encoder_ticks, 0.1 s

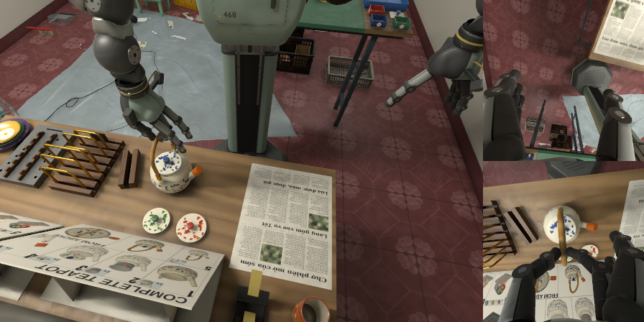R joints 128 43 -123 120 -71 21 83, 459 -222 1016, -1 2 -100, 17 98 2, 6, tips 0 -13 144, 23 78 145, 0 11 146, -23 77 145. L joints 0 128 5 124 -69 33 -138, 383 426 1091, 0 0 -100, 0 -100 0, 126, tips 0 76 145, 23 -74 147, 0 -74 147, -23 -74 147. Torso joints 727. Base. Camera 867 15 1506, -57 -3 -82, -5 100 0
3503,2543,648,3418,1241,2284,2989,6,0,-13,144,23,78,145,0,11,146,-23,77,145,2043,3501,2100,3457,1258,2419,474,126,0,76,145,23,-74,147,0,-74,147,-23,-74,147,727,0,0,2048

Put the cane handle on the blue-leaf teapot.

3494,2542,646,3418,1244,2277,2991,0,0,-4,140,23,78,145,0,-4,139,-23,78,145,2042,3501,2100,3457,1258,2419,474,126,0,76,145,23,-74,147,0,-74,147,-23,-74,147,727,0,0,2048
